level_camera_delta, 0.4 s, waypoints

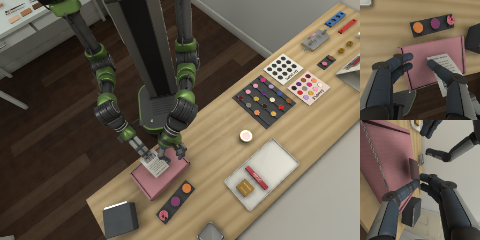R -219 790 183, 64 34 -69, 23 -94 -25, 0, tips 0 -8 145, 12 7 147, -12 5 147. L -103 789 166, 2 91 -40, -88 -17 -43, 28, tips 0 23 145, 12 -22 146, -12 -22 147. Base. Camera 941, -9 92 39, 100 10 0

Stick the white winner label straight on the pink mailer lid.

R511501487500500500500t500506498i500496498m500495498 L501501500500500500501t500500500i500500500m500500500 B500500500
